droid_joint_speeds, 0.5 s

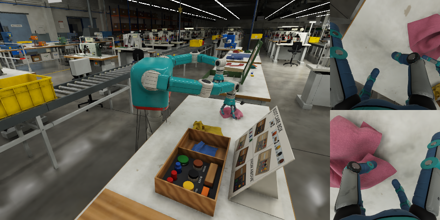R joints 83 6 -70 38 80 -83 -147, 562 -14 37, -1 1 -100, -97 -23 0, 48, tips 0 -30 123, 97 0 108, 0 31 123, -93 0 112. L joints 85 54 -75 90 -85 87 33, 513 228 150, 1 0 -100, 94 -34 1, 40, tips 0 27 124, 96 0 109, 0 -27 123, -96 0 109. Torso joints 435. Base. Camera 220 -1206 616, -10 90 -43, 99 11 -1

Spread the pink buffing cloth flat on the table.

[-0.03, -0.07, -0.01, -0.13, -0.02, 0.06, -0.07, 0.62, 0.000, 0.000, 0.000, 0.000, 0.000, 0.000, 0.000, 0.000, 0.000, 0.000, 0.000, 0.000, 0.00, 0.00, 0.00, 0.00, 0.00, 0.00, 0.00, 0.68, 0.000, 0.000, 0.000, 0.000, 0.000, 0.000, 0.000, 0.000, 0.000, 0.000, 0.000, 0.000, 0.000, 0.000, 0.000, 0.000]
